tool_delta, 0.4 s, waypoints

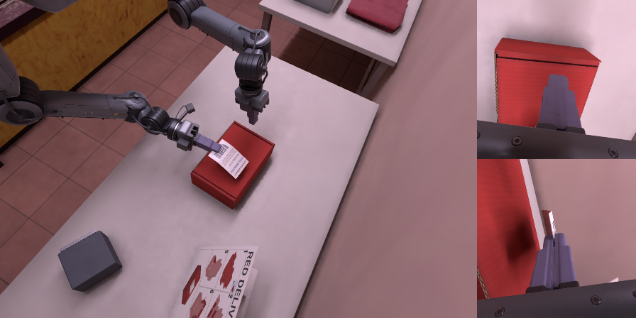R -1 782 469, 93 13 -36, 11 -99 -7, 0. L 117 770 580, 17 98 -11, 82 -21 -54, 0. Base. Camera 1732, 8 87 48, 100 -9 0

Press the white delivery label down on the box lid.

R516499505501500500499 L500500500 B500500500
